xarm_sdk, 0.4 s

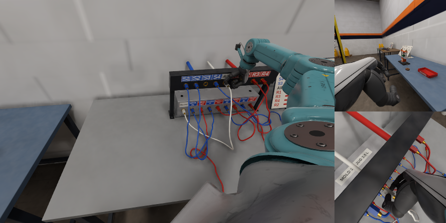R 375 -716 1049, 51 43 -74, -42 -63 -66, 4, tips 18 33 107, 18 59 107, 7 45 63. L 394 475 1063, 67 -21 -71, -52 -81 -25, 17, tips 17 -25 106, 17 -70 107, 6 -44 74. Base. Head -42 42. Camera 105 -55 1450, 55 -50 -67, -67 -74 0
right.set_servo_cartesian([375.1, -715.6, 1049.3, -138.5, -8.2, -40.8])
right.set_gripper_position(36)
right.move_thumb(18.4, 32.9, 106.7)
right.move_index(18.2, 59.0, 107.4)
right.move_middle(6.6, 45.1, 62.6)
left.set_servo_cartesian([393.6, 475.4, 1063.1, -160.2, -41.3, -46.1])
left.set_gripper_position(149)
left.move_thumb(17.1, -24.8, 106.2)
left.move_index(17.0, -69.6, 107.3)
left.move_middle(6.3, -43.5, 74.1)
base.move(0.0, 0.0, 0.0)
head.move(-41.9, 42.1)

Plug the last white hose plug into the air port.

right.set_servo_cartesian([382.6, -721.0, 1051.9, -138.6, -9.2, -42.5])
right.set_gripper_position(0)
right.move_thumb(21.6, 55.7, 91.6)
right.move_index(23.4, 38.0, 91.5)
right.move_middle(6.6, 45.0, 62.3)
left.set_servo_cartesian([394.1, 474.9, 1063.2, -160.2, -41.3, -46.1])
left.set_gripper_position(147)
left.move_thumb(17.0, -25.0, 106.2)
left.move_index(16.8, -69.8, 107.7)
left.move_middle(6.3, -43.5, 73.6)
base.move(0.1, 0.0, 0.0)
head.move(-41.7, 42.1)
